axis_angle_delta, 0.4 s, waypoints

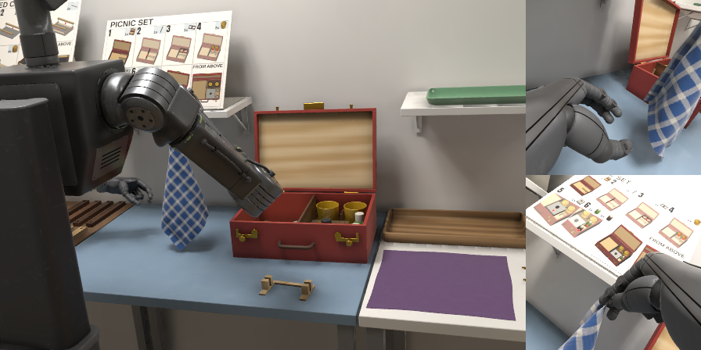R 484 -37 1167, 48 39 -79, 79 20 58, 0, tips 10 44 103, 19 41 105, 4 30 101, -9 36 47, -18 35 43. L 499 104 933, -32 -76 -57, -91 42 -5, 29, tips 12 -19 104, 20 -60 105, 5 -60 105, -9 -34 56, -18 -33 50. Base. Camera -894 -763 1468, 90 32 -29, 31 -95 -8

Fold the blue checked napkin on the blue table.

right position: 0.0 0.0 0.0; rotation: 0.34 -0.06 0.94 0.1; thumb: 0.5 1.7 -0.8; index: -0.3 -1.2 -0.5; middle: 0.0 -0.2 -0.1; ring: 0.0 0.0 0.0; little: 0.1 -0.1 0.1
left position: 4.0 -5.5 0.3; rotation: -0.07 0.29 -0.95 10.7; gripper: 2.9; thumb: 0.0 0.0 0.0; index: 0.0 0.0 0.0; middle: 0.0 0.0 0.0; ring: 0.0 0.0 0.0; little: 0.0 0.0 0.0
base: 0.0 0.0 0.0
